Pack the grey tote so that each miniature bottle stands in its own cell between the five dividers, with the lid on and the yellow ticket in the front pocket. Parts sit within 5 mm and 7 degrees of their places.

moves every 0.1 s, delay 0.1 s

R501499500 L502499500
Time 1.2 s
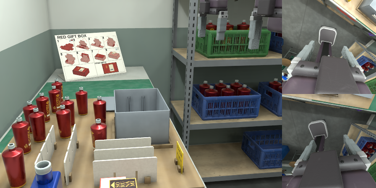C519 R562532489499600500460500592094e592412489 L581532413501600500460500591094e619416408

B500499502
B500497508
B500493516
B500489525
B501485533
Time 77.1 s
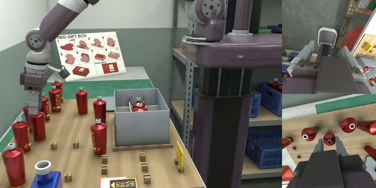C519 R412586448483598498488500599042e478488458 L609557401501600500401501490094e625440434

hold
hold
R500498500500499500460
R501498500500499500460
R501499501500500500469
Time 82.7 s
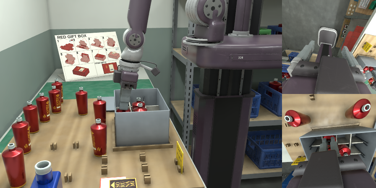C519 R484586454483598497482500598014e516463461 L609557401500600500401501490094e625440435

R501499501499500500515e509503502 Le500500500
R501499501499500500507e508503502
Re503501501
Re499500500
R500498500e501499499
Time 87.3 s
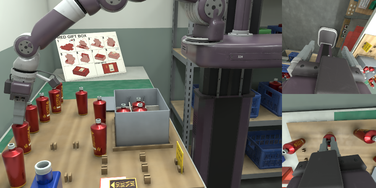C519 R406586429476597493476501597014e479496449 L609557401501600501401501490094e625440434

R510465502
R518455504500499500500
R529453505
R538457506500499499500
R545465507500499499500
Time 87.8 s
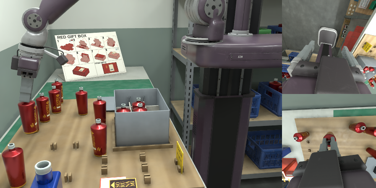C519 R417565431475597493475501597014e489473451 L609557401501600501401501490094e625440434

R549471507500498499500
R552477507
R554481508500498499500
R555485508500498499500e540475508
R556488508500498498500
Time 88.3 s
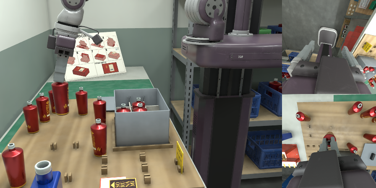C519 R441555434475596492472501596014e505456454 L609557401501600501401501490094e625440434

R556491508501497498500
R556493509501497499500e535477508 Le500500499
R557495509500496499500e531476507 Le500500499
R557496508500496499500e528476507 Le499500500
R552497507500496499500e524479506 Le500500500
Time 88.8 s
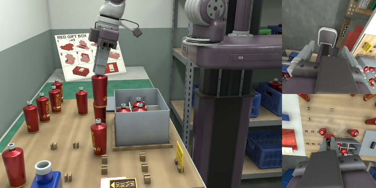C519 R473551439476597491466500594014e529442459 L609557401501600501401501490094e625440435

R542498506500496499500e518484504
R528499504e510490502 Le499498498
R513499502500499499500
hold
hold
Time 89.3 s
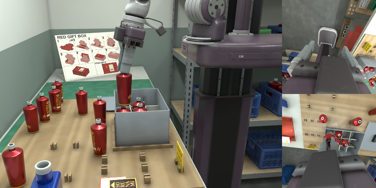C519 R485551440477597490462501593014e534437461 L609557401501600501401501490094e625440434

hold
hold
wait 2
R501509501
R501521501e476508491 Le500500501
R500534500e468516488
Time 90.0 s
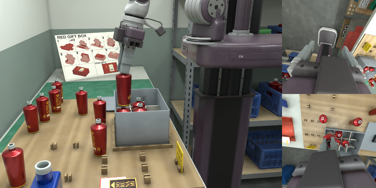C519 R485554440477597490462501593014e529439459 L609557401500600500401500490094e625440434

R500541500e479531491 Le502502502
R501545501e492542497 Le500501500
R503543501
R504538501
R502530501
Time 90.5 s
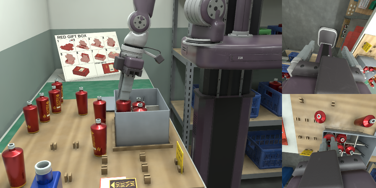C519 R485577440478597490463500593014e523458456 L609557401500600500401500490094e625440435

R501521500
R501514500
R501506501
hold
R502499501
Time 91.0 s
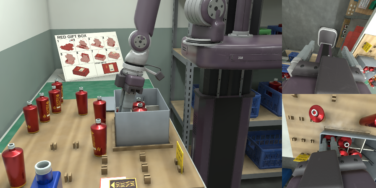C519 R485586440477597490462501593014e523466456 L609557401501600500401501490094e625440435

hold
hold
hold
R501499500500500500514
R501499500500500500507
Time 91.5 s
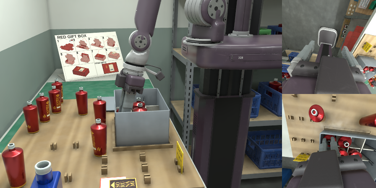C519 R485586440477597490462500593018e523465456 L609557401501600501401501490094e625440435

hold
hold
R500493500
R500482500
R491476494500499500500
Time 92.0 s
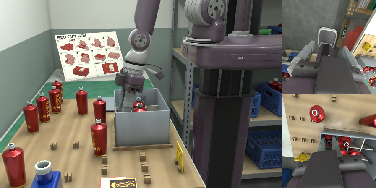C519 R485582440477597490462500593021e523462456 L609557401501600501401501490094e625440435

R477478483500497500500
R465486474500496500521
R460494469500496500500
R458498468500496500500
R458498468500497500500e469506479 Le499500500
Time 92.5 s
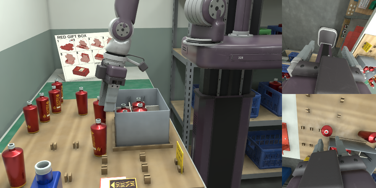C519 R468576427479597489457501590042e506457446 L609557401501600500401501490094e625440435

R459498468500498501500e477511481
R459498468499498501500
R458498468499498501500
R458498468499498501500
R458498468500498501500
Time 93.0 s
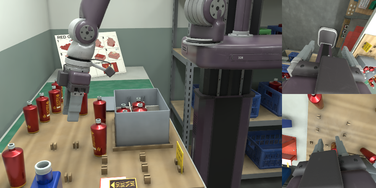C519 R448576412479597488453501588042e497463439 L609557401500600500401500490094e625440435

R458498469499498501500
R458498469499498501500
R458498469
R463498472499499501500
R470498478
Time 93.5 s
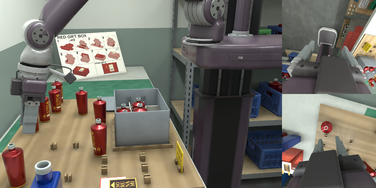C519 R426576395480597488451501587042e488478431 L609557401500600500401500490094e625440435

R481498487
R492498495
hold
hold
hold
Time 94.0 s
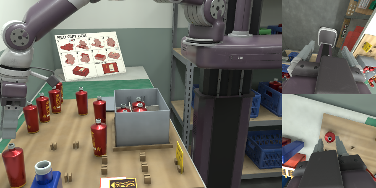C519 R419576389479597487450501587042e484489429 L609557401500600501401500490094e625440435

hold
R501508501
R502516502
R502520502
R501518501
